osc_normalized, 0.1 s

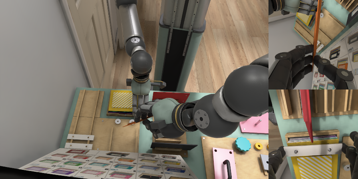R 339 -107 52, -1 0 -100, 98 20 -1, 103, tips 0 -62 145, 23 77 145, 0 58 147, -23 78 145. L 547 -41 287, -23 -57 -79, 68 49 -54, 0, tips 0 8 144, 23 -6 146, 0 -6 146, -23 -6 147. Base. Camera 793 0 783, -55 -17 -82, -26 96 -2

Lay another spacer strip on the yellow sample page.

[-0.001, -0.001, -0.024, 0.000, 0.000, 0.000, -0.39, 0.000, 0.000, 0.000, 0.000, 0.000, 0.000, 0.000, 0.000, 0.000, 0.000, 0.000, 0.000, 0.000, 0.000, 0.000, 0.000, 0.000, 0.000, 1.00, 0.000, 0.000, 0.000, 0.000, 0.000, 0.000, 0.000, 0.000, 0.000, 0.000, 0.000, 0.000, 0.000, 0.000, 0.000]
